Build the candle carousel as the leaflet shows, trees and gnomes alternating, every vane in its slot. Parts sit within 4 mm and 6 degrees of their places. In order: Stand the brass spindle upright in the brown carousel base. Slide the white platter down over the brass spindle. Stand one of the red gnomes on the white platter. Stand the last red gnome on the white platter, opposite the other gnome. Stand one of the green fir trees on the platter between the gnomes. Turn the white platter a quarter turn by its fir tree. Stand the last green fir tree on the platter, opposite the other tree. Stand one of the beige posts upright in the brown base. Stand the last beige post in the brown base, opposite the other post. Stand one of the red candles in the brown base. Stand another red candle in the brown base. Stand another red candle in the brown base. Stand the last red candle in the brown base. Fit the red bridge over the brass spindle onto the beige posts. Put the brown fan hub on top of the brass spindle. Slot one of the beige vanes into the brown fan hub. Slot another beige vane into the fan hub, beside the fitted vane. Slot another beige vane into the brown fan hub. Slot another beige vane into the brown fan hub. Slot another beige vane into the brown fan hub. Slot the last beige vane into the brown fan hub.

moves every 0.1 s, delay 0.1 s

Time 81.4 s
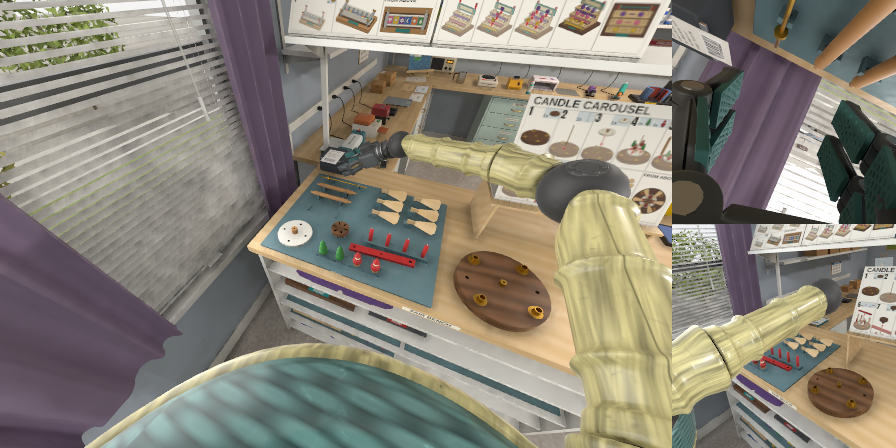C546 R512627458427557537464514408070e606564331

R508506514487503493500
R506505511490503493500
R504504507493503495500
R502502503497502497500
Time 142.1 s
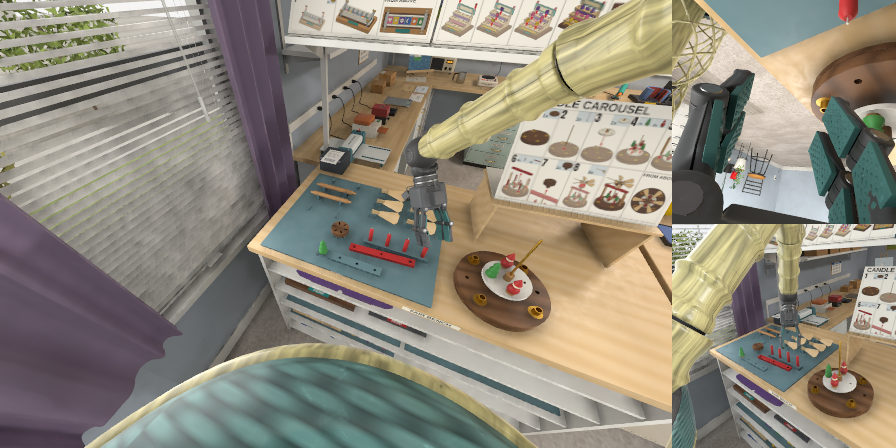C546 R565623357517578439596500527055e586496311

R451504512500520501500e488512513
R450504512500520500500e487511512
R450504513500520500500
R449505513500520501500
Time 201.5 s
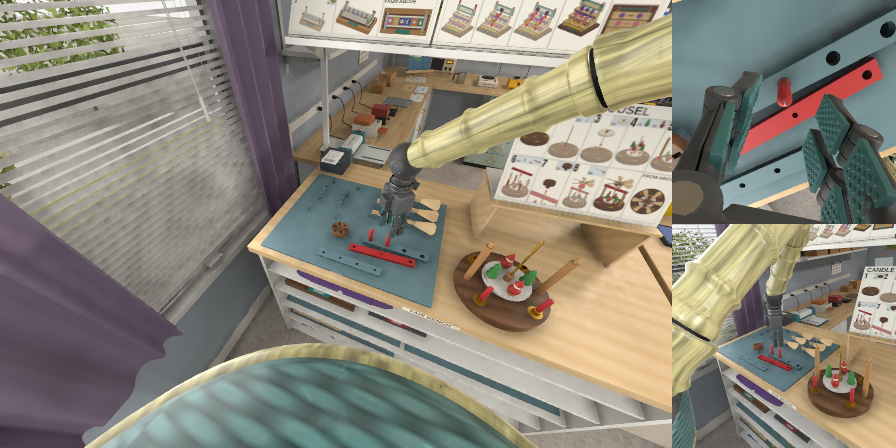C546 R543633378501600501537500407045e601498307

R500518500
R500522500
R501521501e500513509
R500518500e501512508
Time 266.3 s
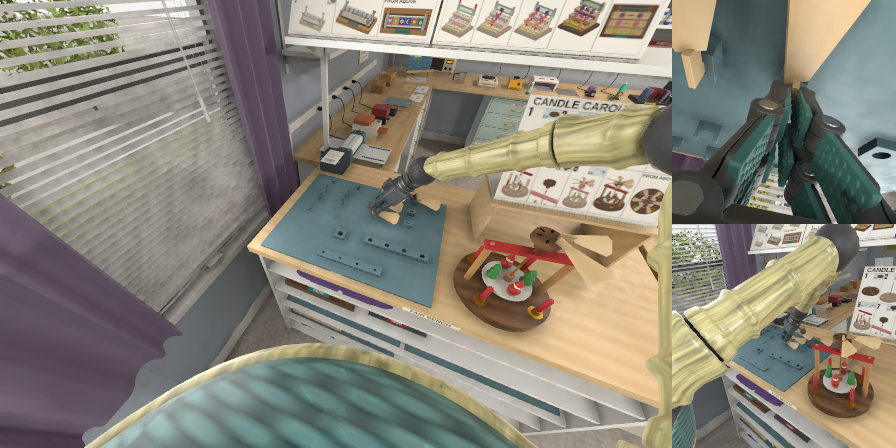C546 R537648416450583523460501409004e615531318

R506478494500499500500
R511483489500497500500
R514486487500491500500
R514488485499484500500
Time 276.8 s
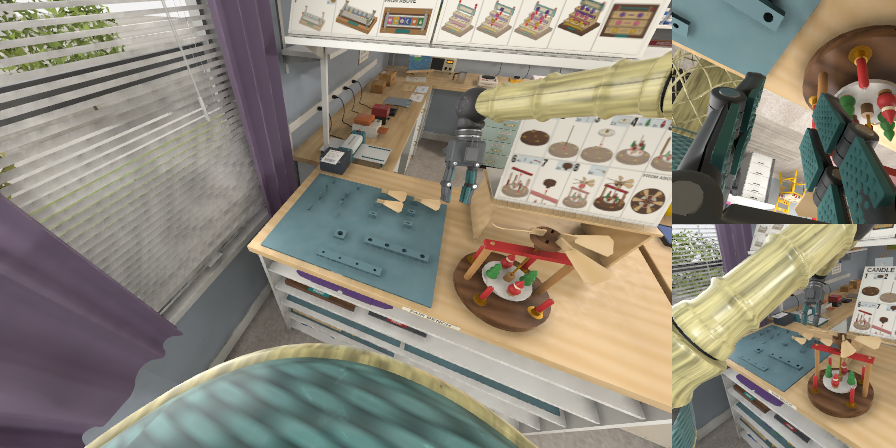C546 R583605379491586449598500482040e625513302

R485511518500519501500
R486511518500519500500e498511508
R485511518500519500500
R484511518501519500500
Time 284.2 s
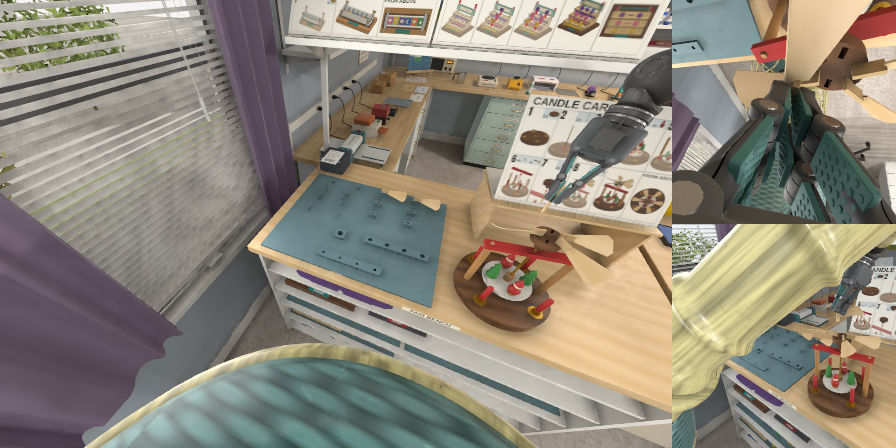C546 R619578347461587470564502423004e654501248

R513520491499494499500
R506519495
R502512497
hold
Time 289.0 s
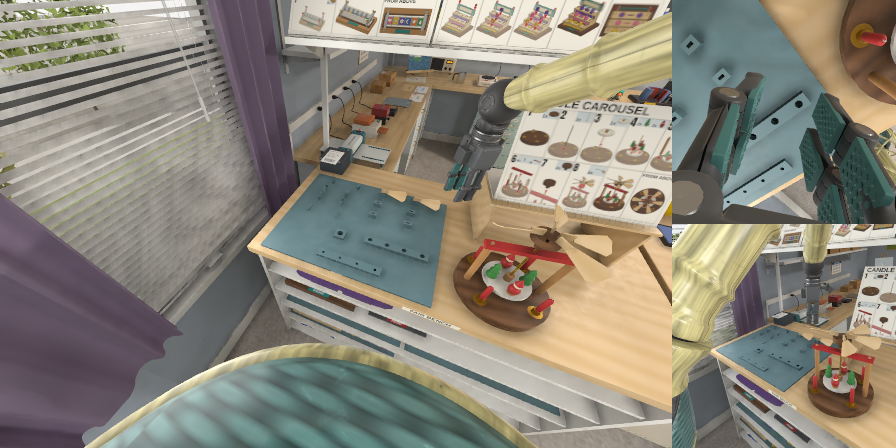C546 R585603384500600500517500401040e614483282

R480523548502515488500e441513549
R483523548501514488500e440520549
R484523548500514487500e440528548
R487525548500515487500e444537547
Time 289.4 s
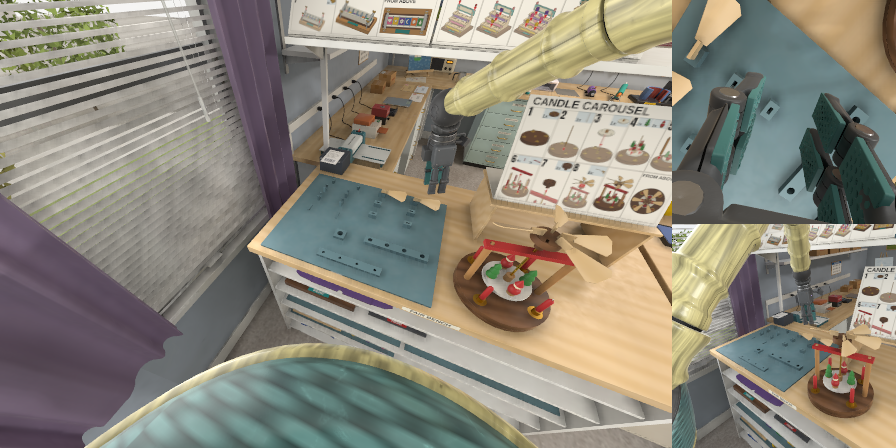C546 R577612405517599499495499400040e589489304

R490527547500514487500e450545545
R496530545499514488500
R503531541498513489500
R511532532498512489500
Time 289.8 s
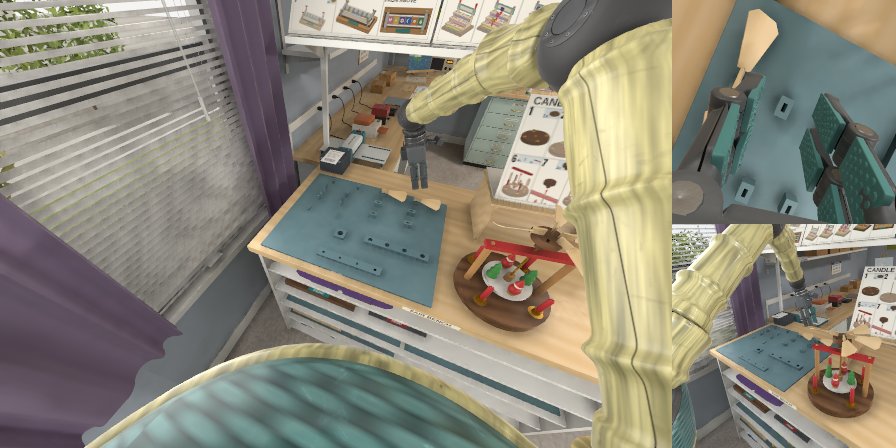C546 R575624425532594490473500404040e568508324

R516530523498510490500
R517524514499507494500
R515517509500503497500
R509509504
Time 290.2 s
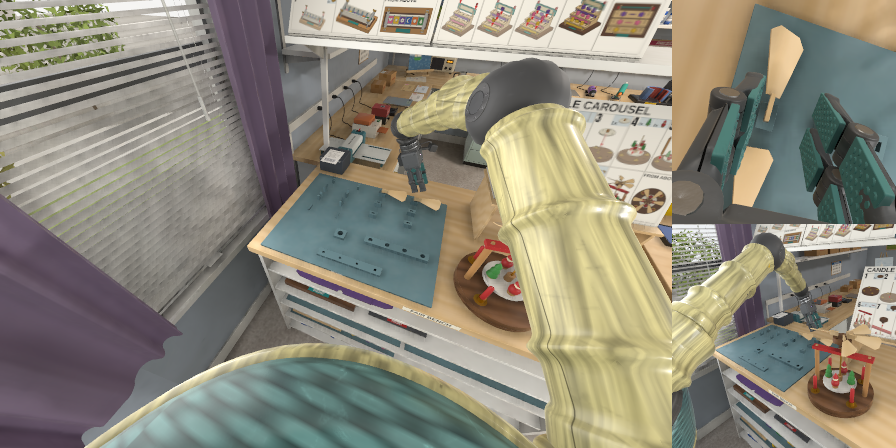C546 R581635434540590482460500408040e561530335

R503503501
hold
hold
hold
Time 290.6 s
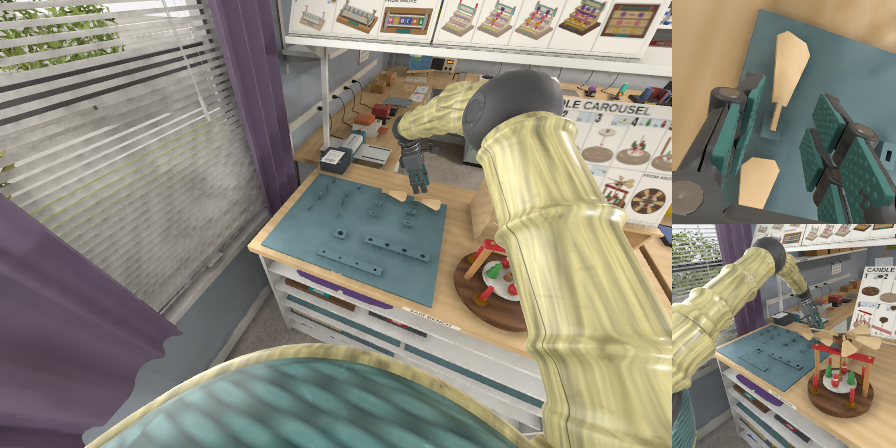C546 R582637434541590483461500408040e562533336

hold
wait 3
R504510498500500500476
R507520496e508509503
R507523497
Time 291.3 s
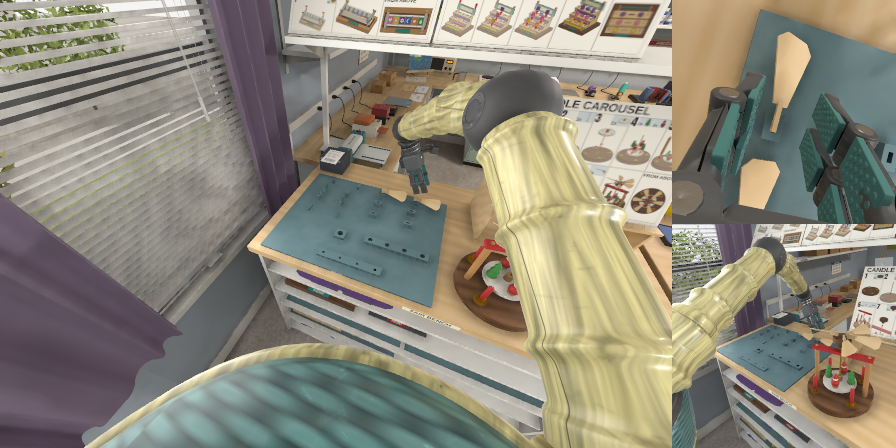C546 R583638434541590483461501408039e562534336

R505520498
R503514498
R501508499
R501503500
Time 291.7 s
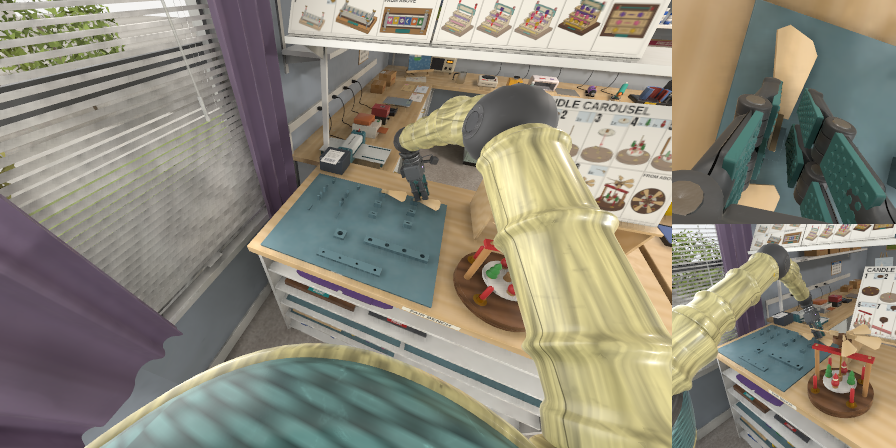C546 R585647433541590483461500408016e564538337

hold
R500500500500501500484
hold
hold
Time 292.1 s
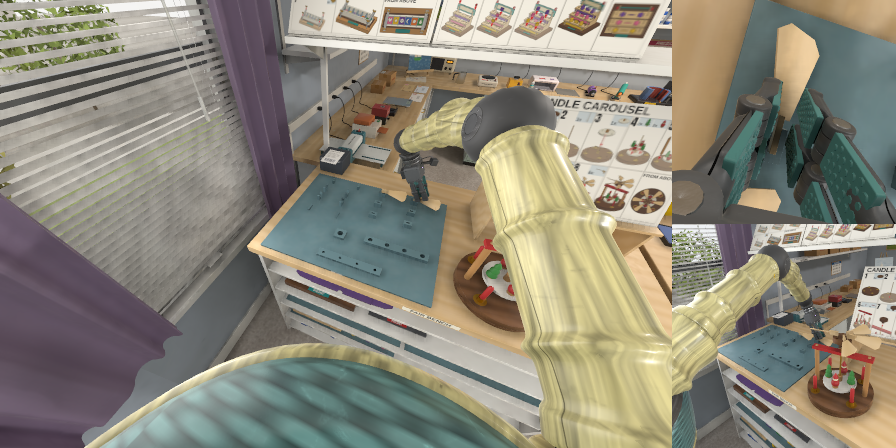C546 R585648433541590483460500408013e564539338

hold
hold
hold
R500489499
R499478498500499500500
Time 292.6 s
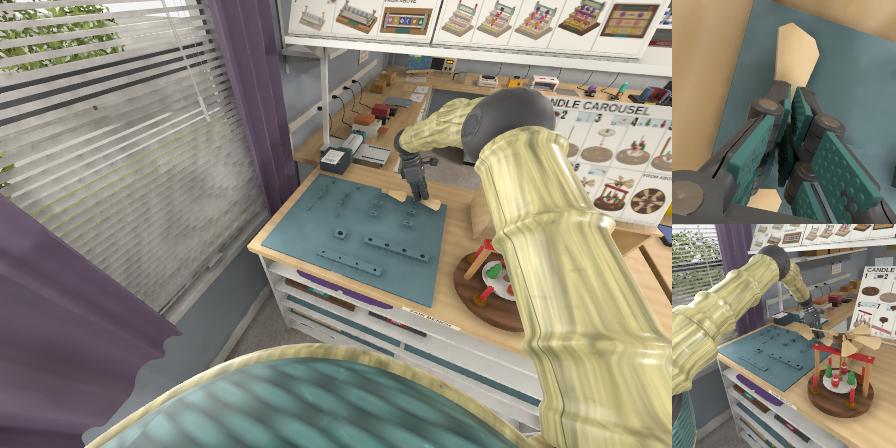C546 R585648433541590482460500408004e564539338

R497472492500497500500
R495473484500494500500
R495474479499489500500e500456483
R494475477499484500500e501454480
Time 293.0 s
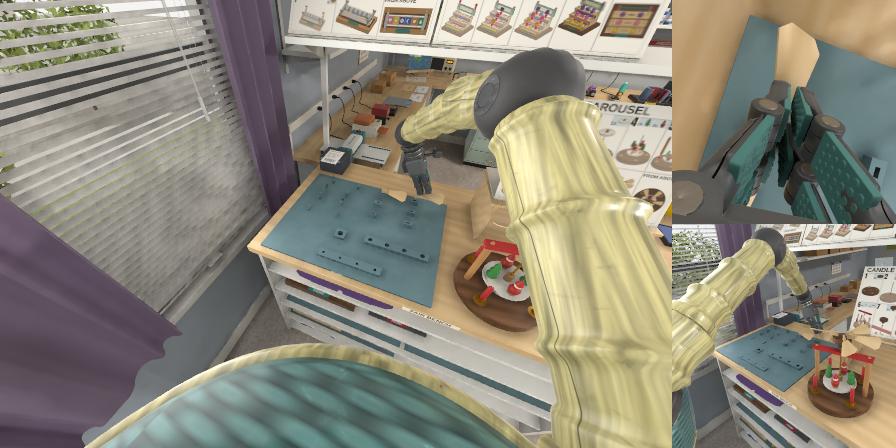C546 R584637429543589486467501406004e563527334

R495476477499482500500e500454477
R495476477500481499500e500456476
R497476477500481499500
R498476477499481500500
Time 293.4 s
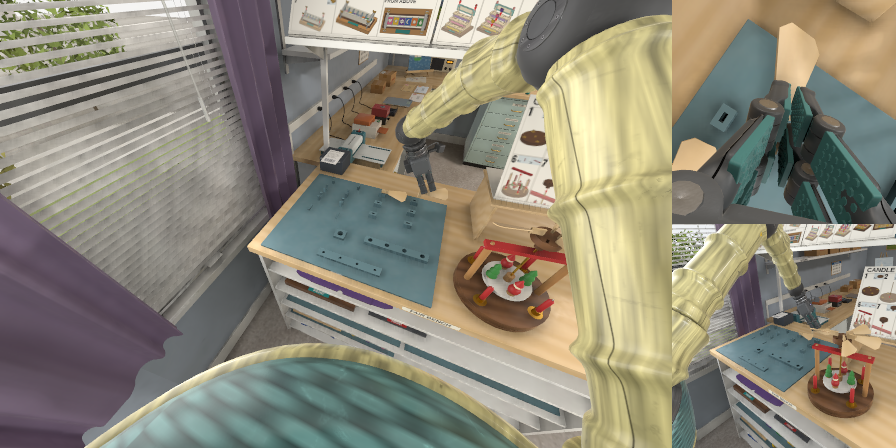C546 R582627419546589498494501400004e563508324

R500476477499481500500
R501477476500481500500
R503478476500482500500e511466469
R504478476500482499500e514469469
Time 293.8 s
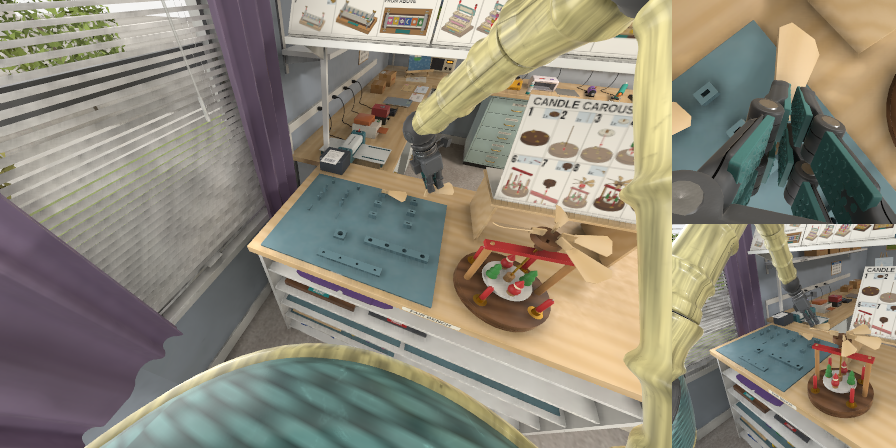C546 R582617408545588512523501403004e564491312

R507478476499481499500
R509479475499481500500
R510480475500481500500
R511480476500481500500
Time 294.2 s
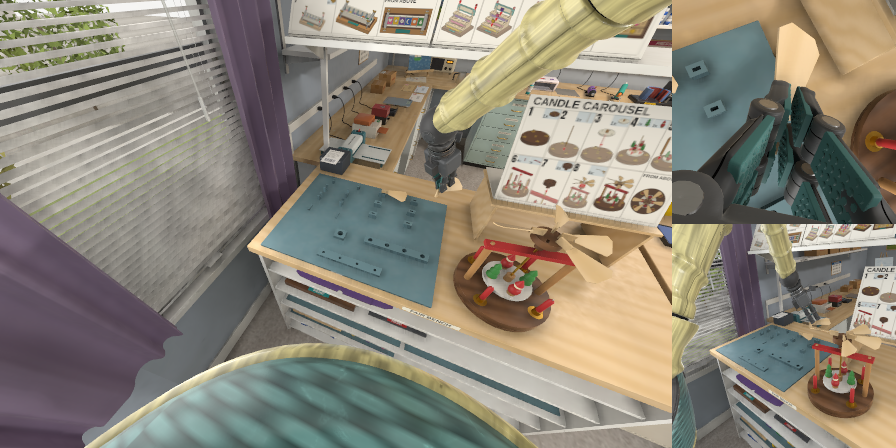C546 R585607398541588524550501413004e570477298

R512481477500481500500e528480464
R514482477500482500500e533483463
R516483476500482500500e536486462
R517483477500481500500e540489461
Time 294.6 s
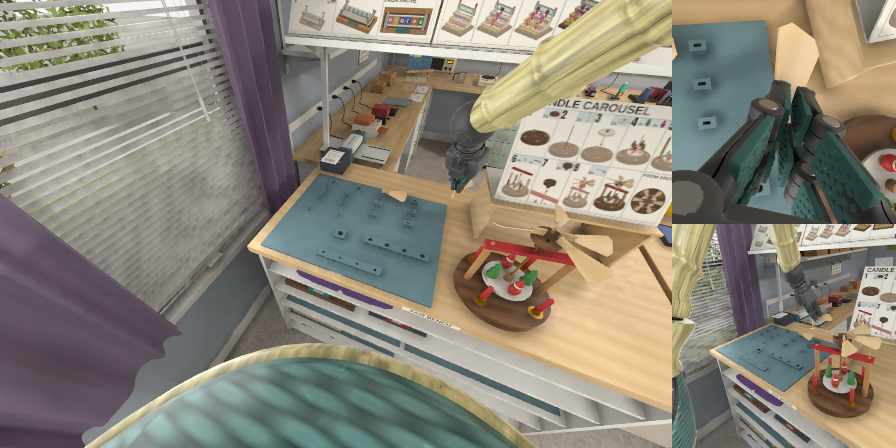C546 R590599388533587536572501431004e581468282

R518484477500481500500e544493460
R519485478500481499500e548498459
R520486478501481500500
R520486478501481500500
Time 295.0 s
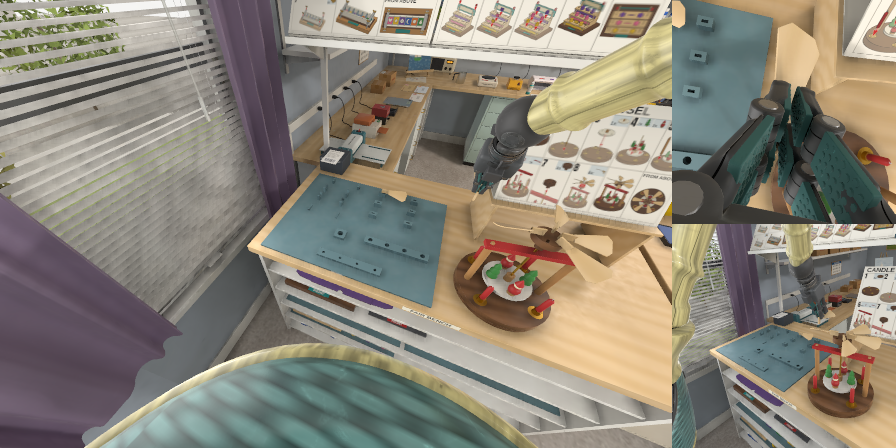C546 R598592378522587544589500455004e600465264

R519487477500481500500
R519488476500481500500
R519489476500481500500e562529451
R519490476500481500500e561535451
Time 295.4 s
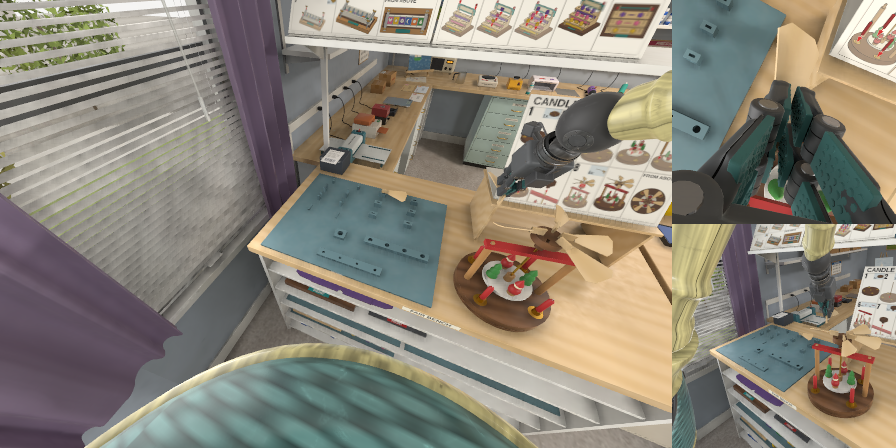C546 R607587367509586550598500482004e624470244

R519492475500481500500e557540452
R518494474500481500500e552544453
R517497473500481500500
R516501474500482500500
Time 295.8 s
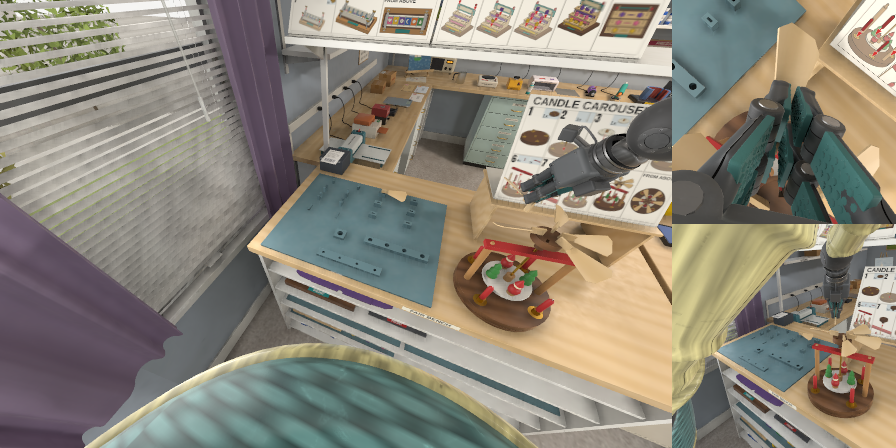C546 R615583356495586551599500511004e648487223

R512505477500488500500
R507507482500494500500
R502505490
hold
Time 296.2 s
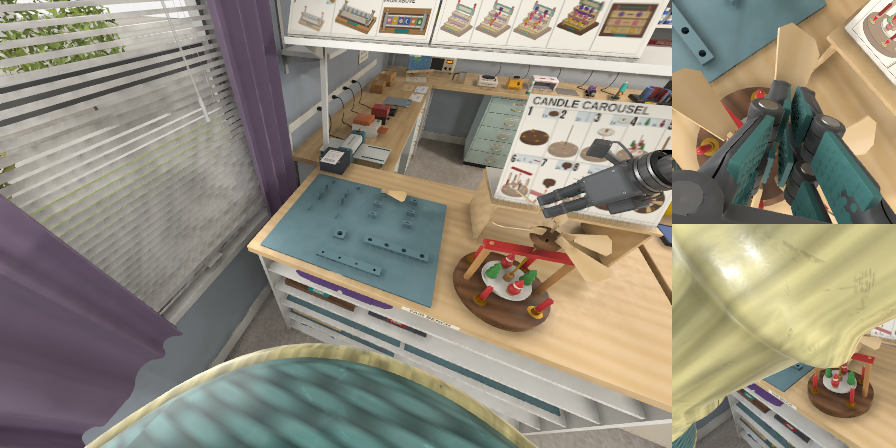C546 R619586347487585550597500526004e660502208

hold
hold
hold
R500501500500501501500
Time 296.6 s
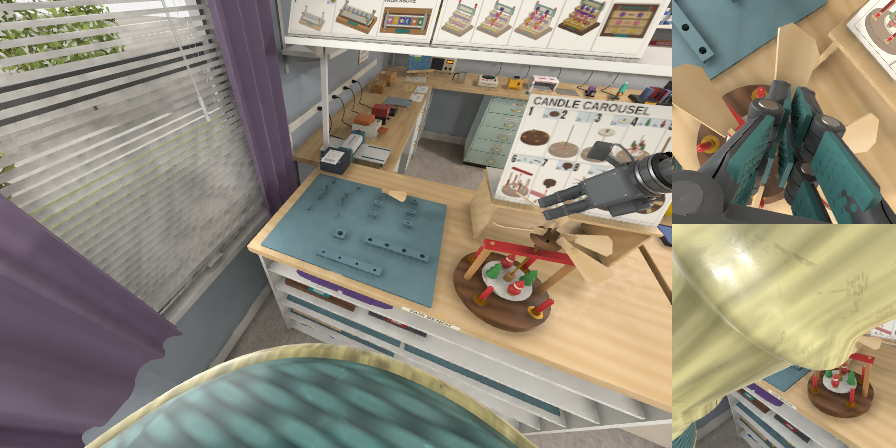C546 R620586347487586550597500526004e660502208

R501502501500501502500
R502503501
R502504500501500502500
R500505500
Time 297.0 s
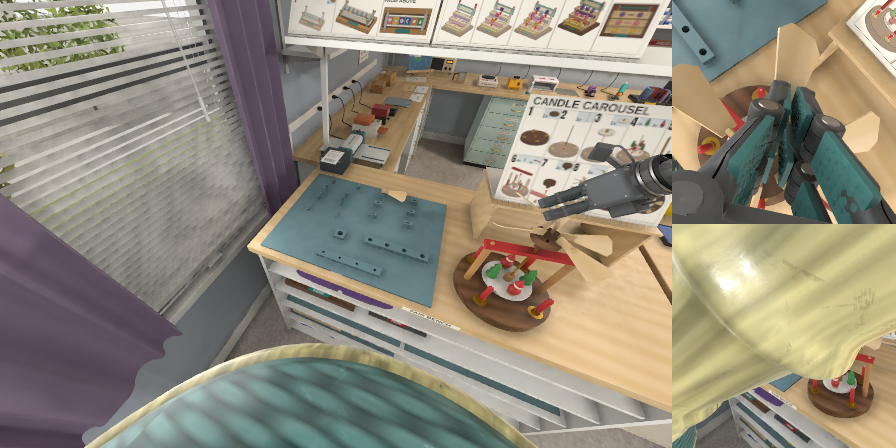C546 R621587347486585550597502525004e661503208

R499505500
R498505501e501501502
R499505501e501502502
R499505500e501501502
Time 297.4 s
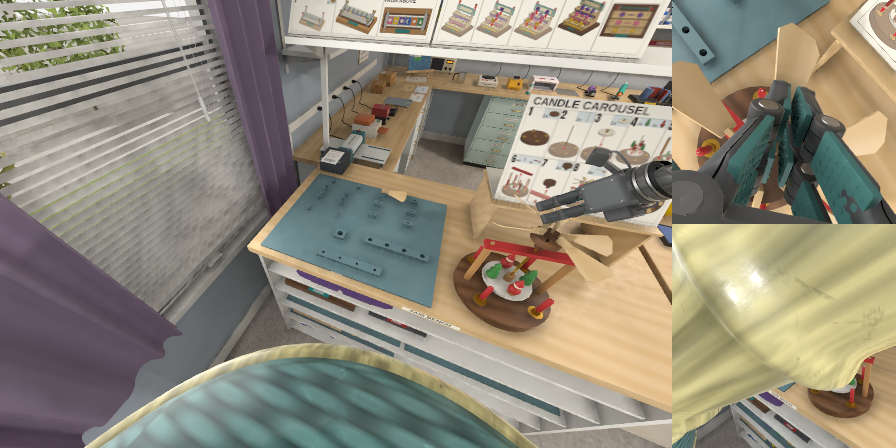C546 R620589347485585550597503525004e662505208

R499504499500500499500e500499502
R499504500e498497504
R498504500499500498500e497496505
R498504500499500498500
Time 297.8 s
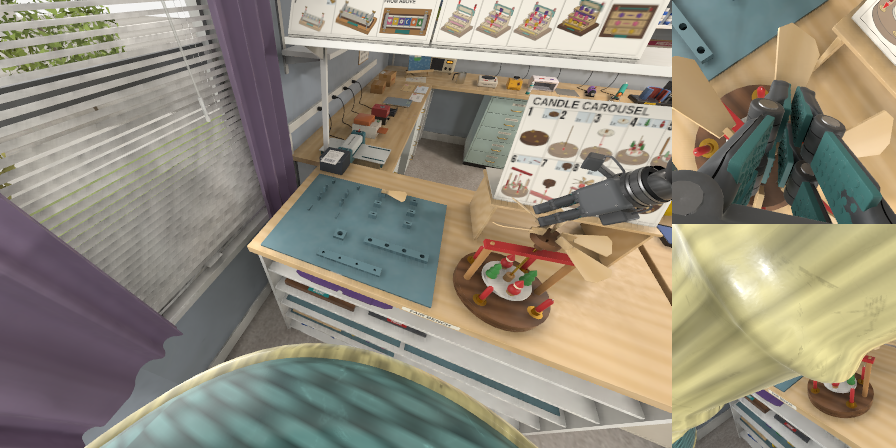C546 R620592347485585550597502525004e662505209

R498503500500499498500
hold
hold
hold
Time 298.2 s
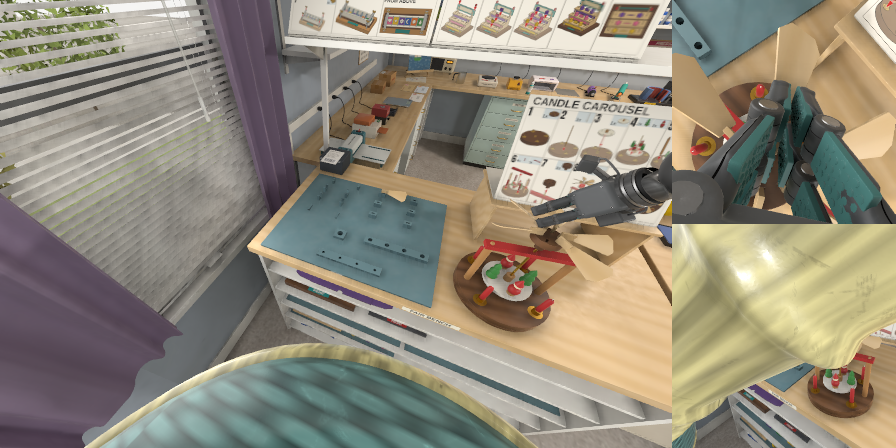C546 R620592347487586550597500526004e661504210

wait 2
R499500501
R498500501
hold
R499500500
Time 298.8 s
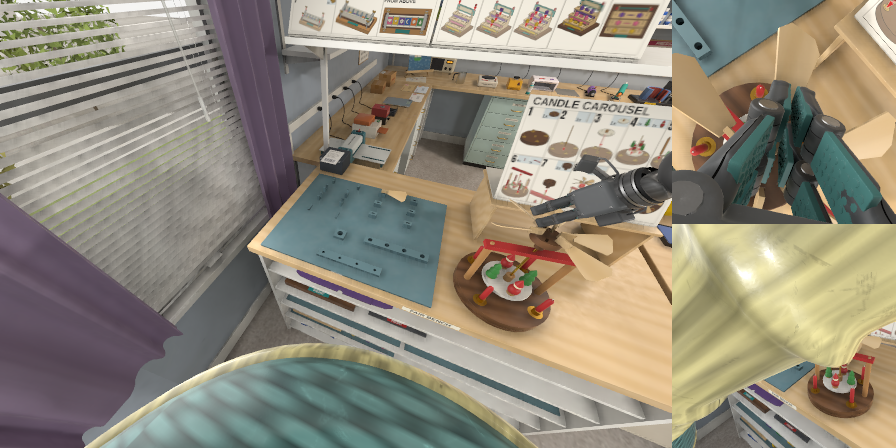C546 R620593347487586550597500526004e661503210

hold
R500500500500500500510
hold
hold
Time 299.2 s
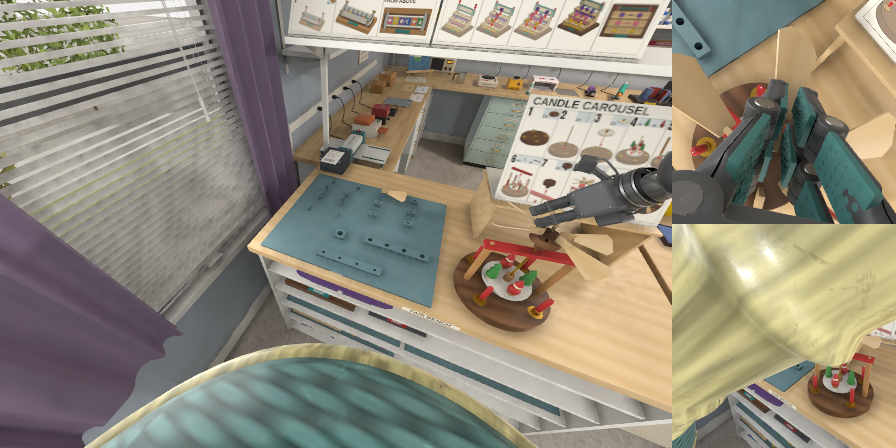C546 R620593347487586550597500526015e661503210

hold
R499497500
R499487500
R499475501499501500500
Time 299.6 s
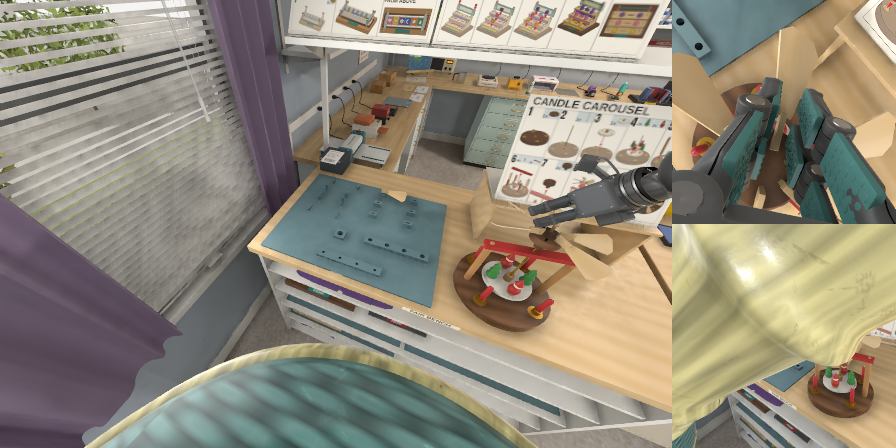C546 R620592347487586550597500526016e661503210

R496467503498503500500
R492467507497506499500e484478507
R485478514495511499500e474466523
R478490519493515499500e464457538
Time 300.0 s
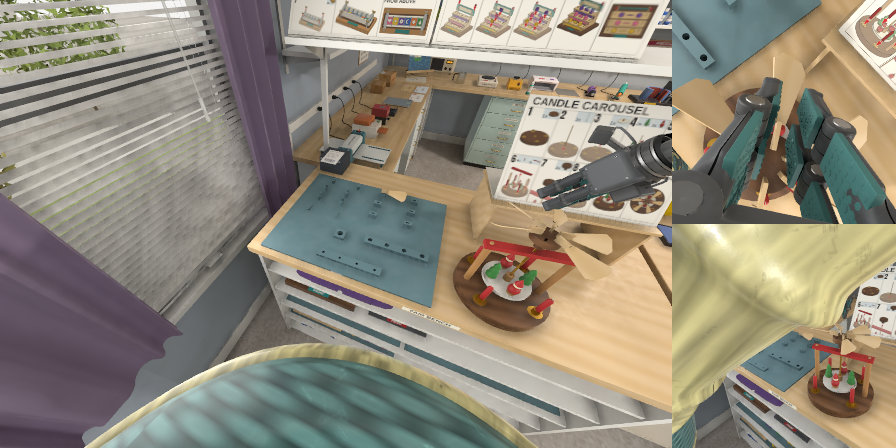C546 R618579349491587548598500519016e657497210

R474502521491516499500e458457547
R473511520491516499500e457464550
R474516519492517500500e459471551
R475518518492517501500e462478550
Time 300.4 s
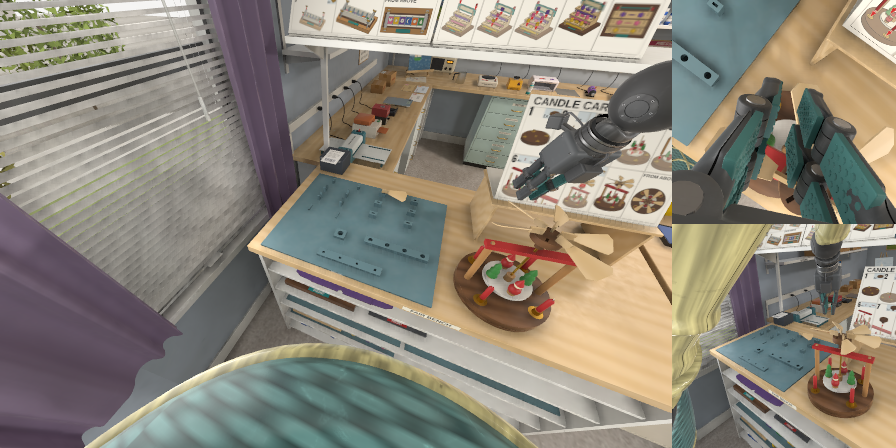C546 R607581358502593537600500495016e640480229

R475520517492517502500e464485549
R476520518492517502524e466491548
R477520519492516502500e470497547
R478520520493516503500e473502546
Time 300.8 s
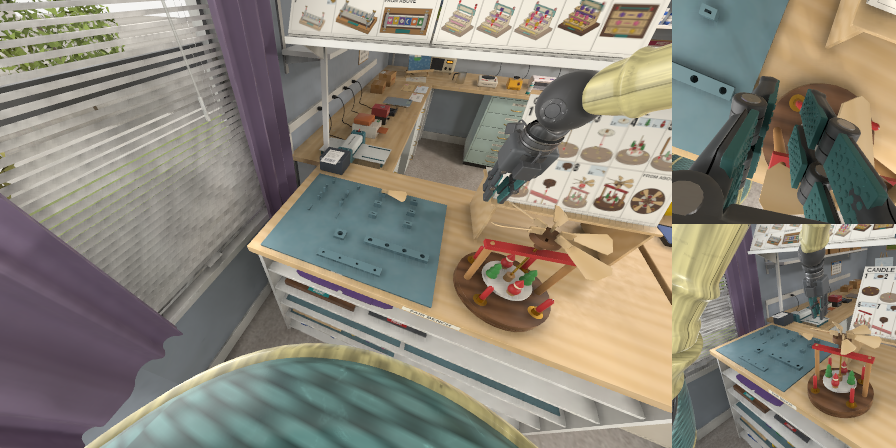C546 R596589366507597524595500469030e624473251

R479520522493517504500e476506544
R480519523493517504500e480510543
R480518524493516504500e483513541
R480518525494516505500e485516539
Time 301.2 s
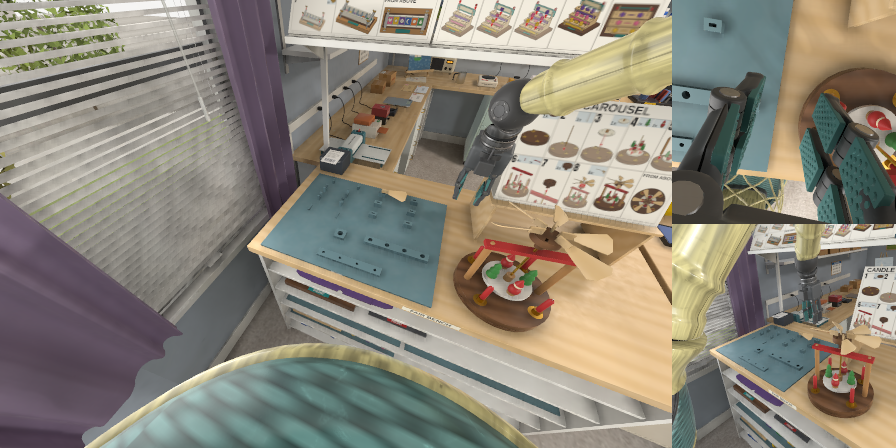C546 R587598375506599511584501446040e614475270

R482517525494517505500e487518537
R483517526494517506500
R483516527495516506500
R483516528495516506500
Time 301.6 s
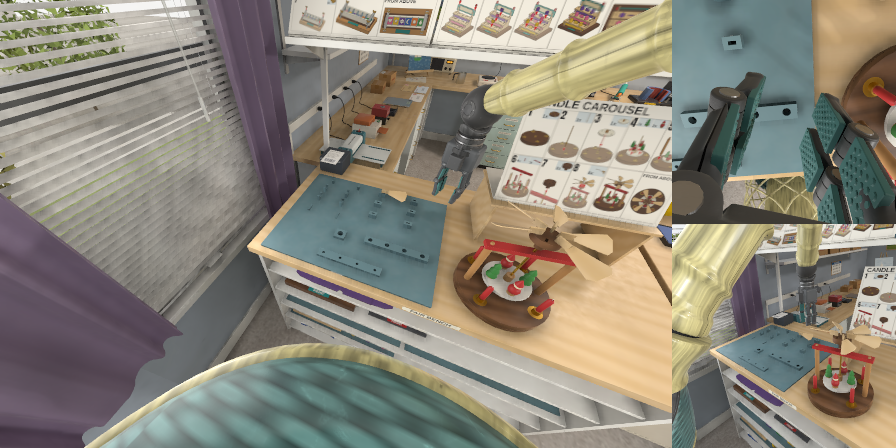C546 R580606387499600500568501426040e608483287

R483515529496517507500
R484516529496517508500
R486516529496516508500e499528526
R486515530497517507500e499528524
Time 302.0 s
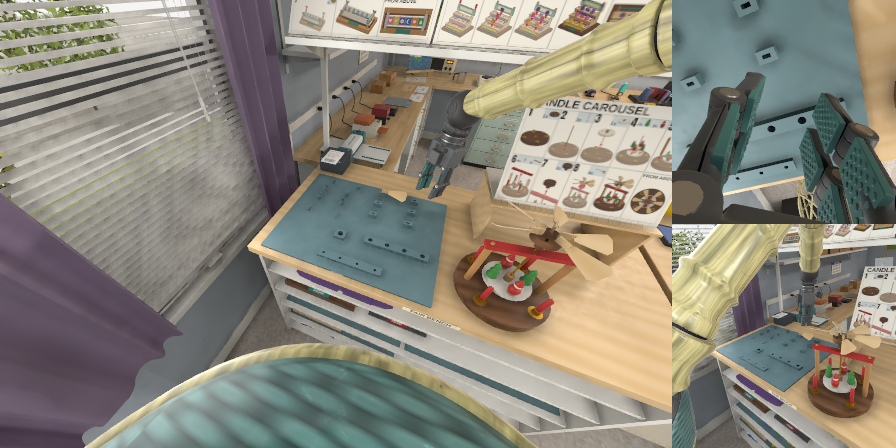C546 R573613399488599494547501412040e604493300

R486514531498517507500
R485514530498517508500
R486514530499517509500
R487515531500517509500
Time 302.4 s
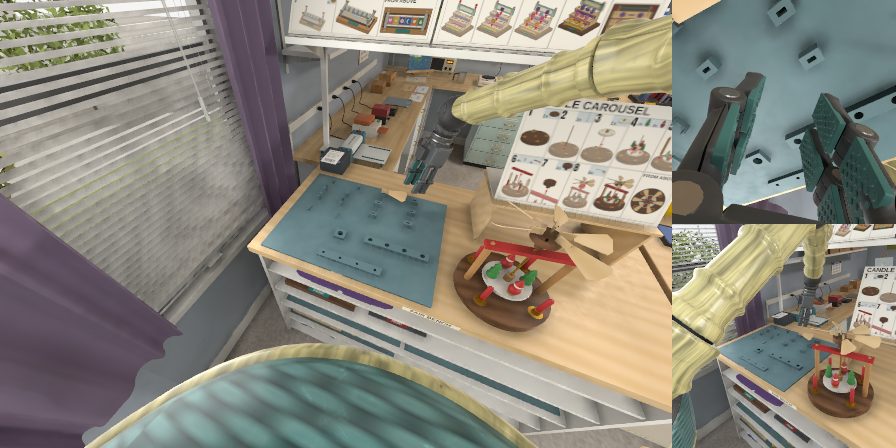C546 R566619413475597494523500403040e603505311

R486515531500517508500
R485514530500516508500
R485514531501517509500
R486514531502517509500
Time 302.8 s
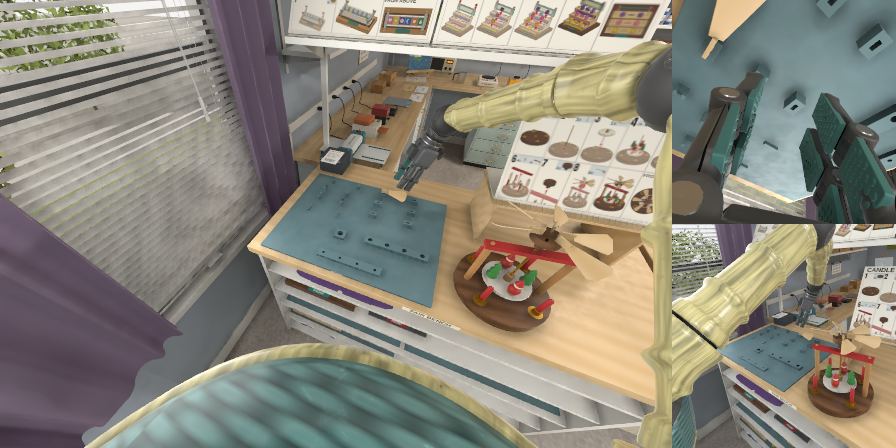C546 R560625426462593501498500400040e601517319

R486515530502517508500
R485515530502517508500e500524510
R483514530503517508500
R485514529504516508500
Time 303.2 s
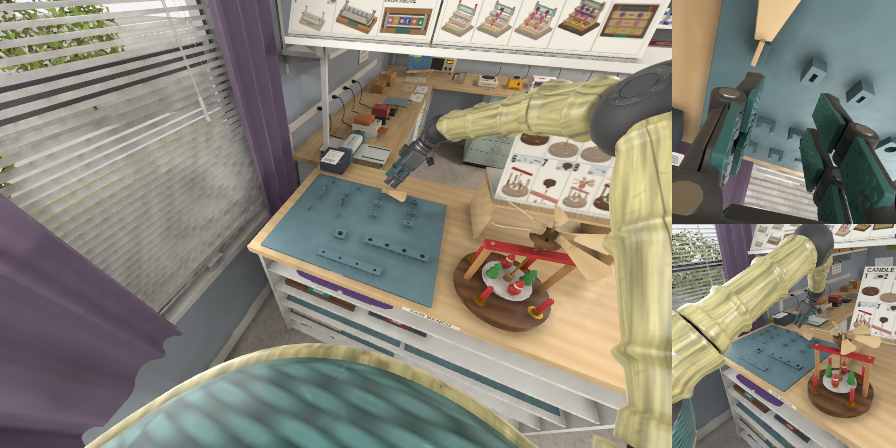C546 R554632440453587513473500404040e600528325

R487512524503511505500
R489509517502505502500
R493505509
hold
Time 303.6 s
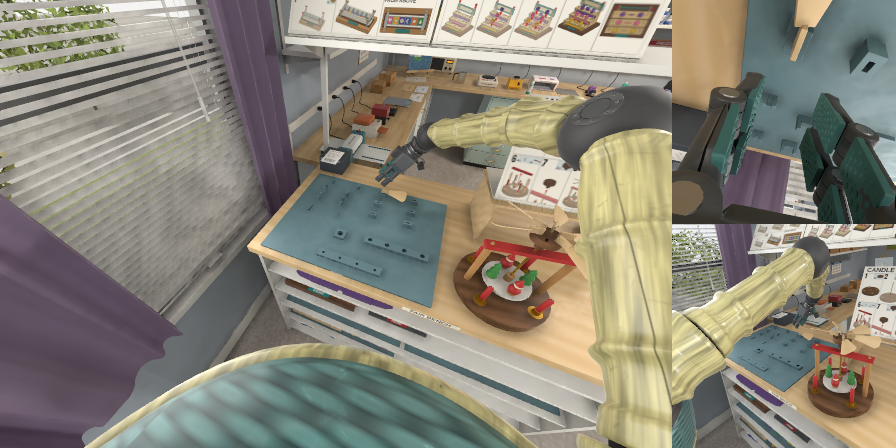C546 R549637449450584522461500408040e597536329

hold
hold
hold
hold
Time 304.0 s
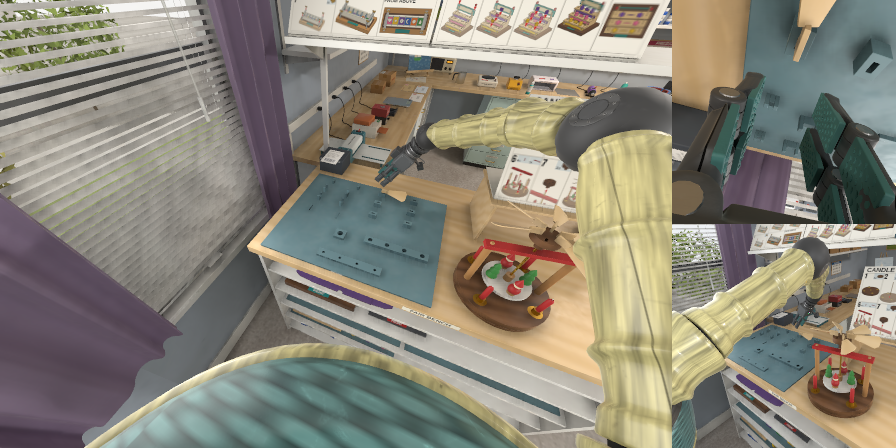C546 R549637449450583522461501408040e596537329

R503510499500501500476
R507520497
R506523497
R505519499
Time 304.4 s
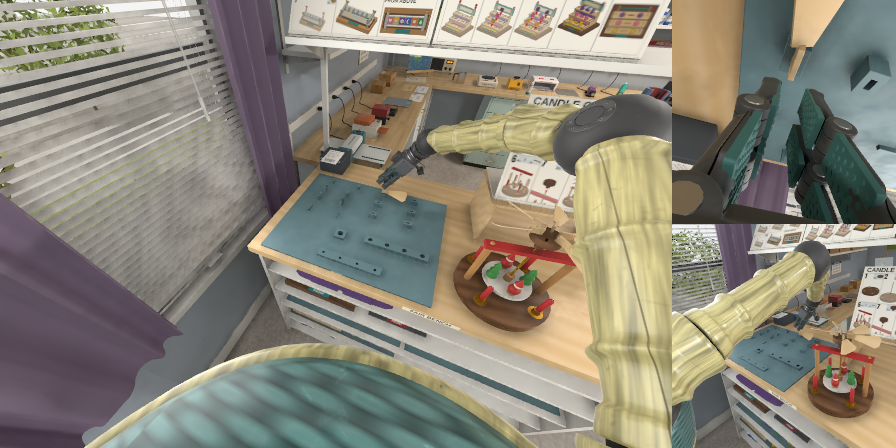C546 R550642448450584523460501408016e597539330

R502514499
R501509499
R500504500
R500501500
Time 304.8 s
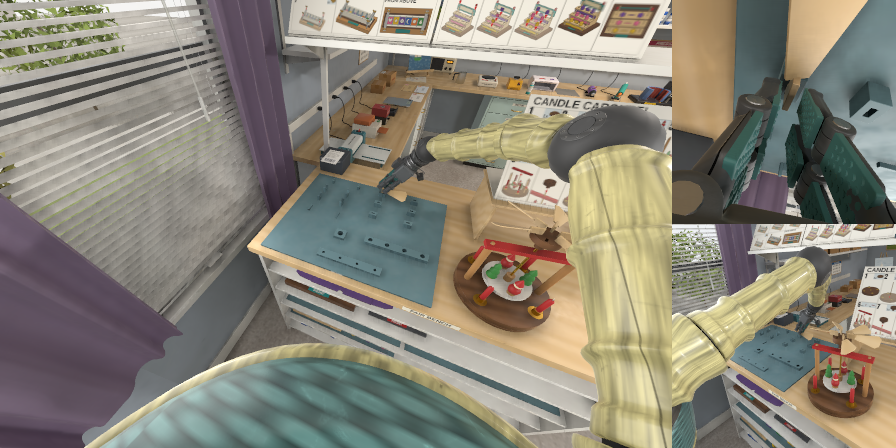C546 R551648448450583523460501408016e598543330

hold
R500499500500500500484
hold
hold
hold
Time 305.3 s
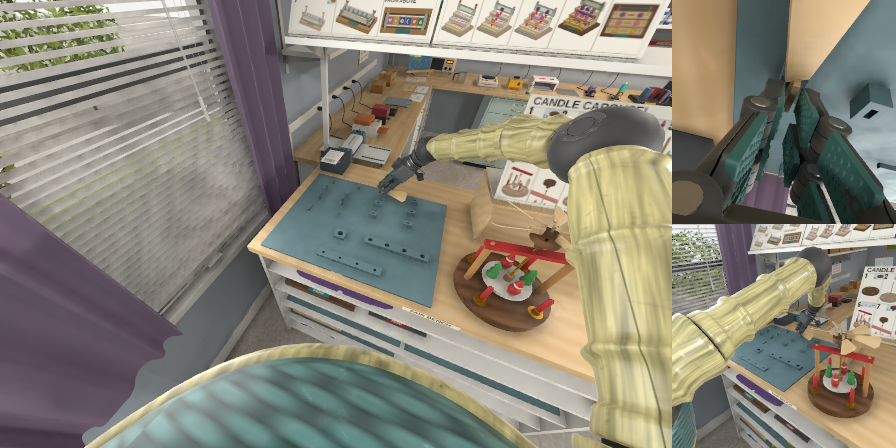C546 R551648448450583523460501408004e598543331

hold
hold
R500489499
R499480498
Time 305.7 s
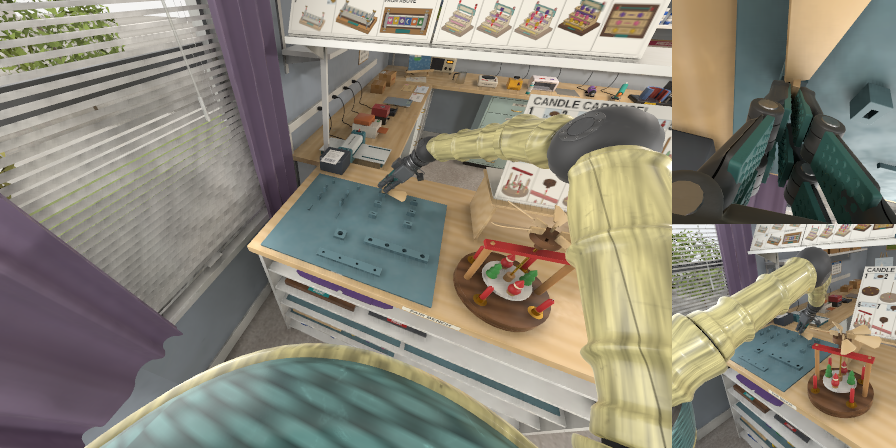C546 R551648448450583523460501408004e598543331

R498478491500499500500e506482492
R496484483500497500500e510483491
R497488480500491500500e511488492
R497491479499484500500e510498495
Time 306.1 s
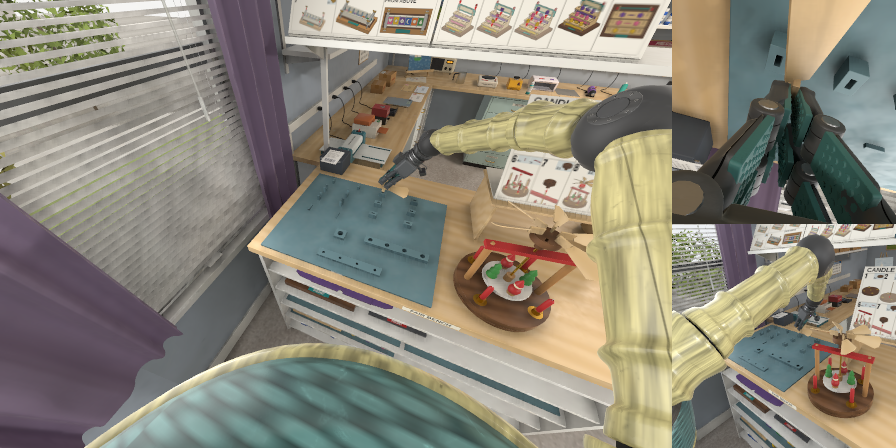C546 R550639443449583522463501407004e600536327

R496491478499481500500
R497491478499480500500
R498490478500480500500
R500491478500480500500
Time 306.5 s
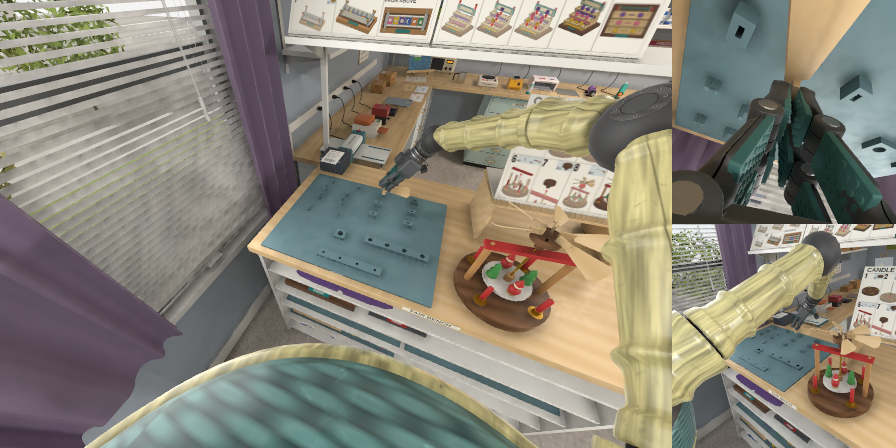C546 R549636434446584507490501401004e604534325

R500491479499480500500
R501491479499481499500
R503490479499481499500
R504489479500480500500
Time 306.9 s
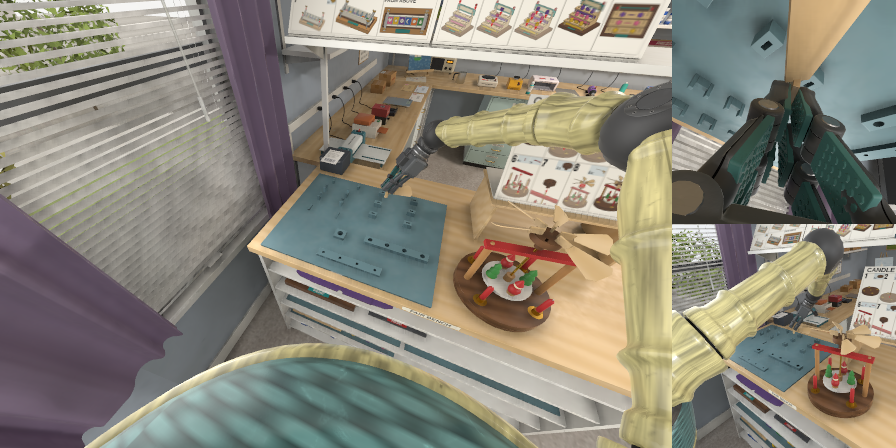C546 R550632424447584492518501402004e606533324

R505490479500480500500
R505490480499480500500e503500498
R506489480499480500500
R508489481499481499500
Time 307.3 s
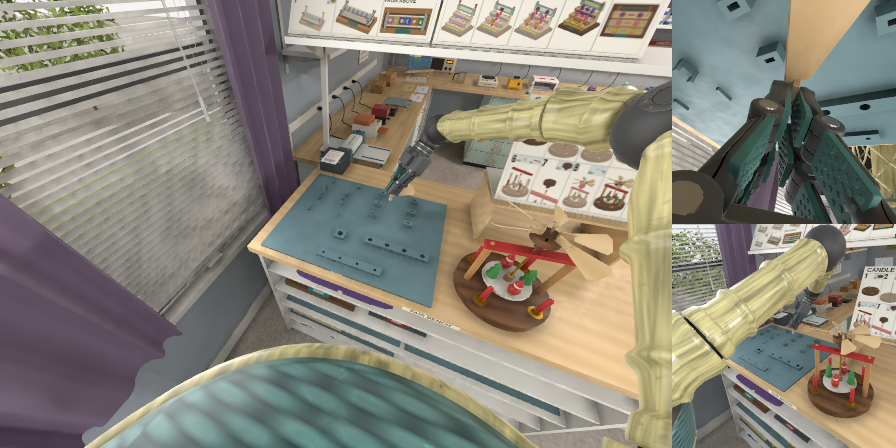C546 R552627416452584477545501411004e608531322

R508489481500481499500
R508489481500480500500
R509489481499480500500
R510489481499480499500
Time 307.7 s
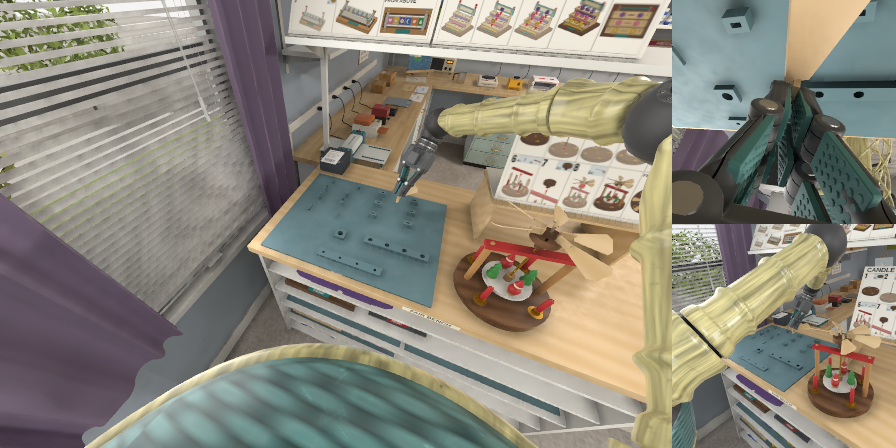C546 R555622407461585465569502427004e608528321

R510489482500480499500e501493497
R511488483500480500500
R512489483500481500500
R512489484500481499500
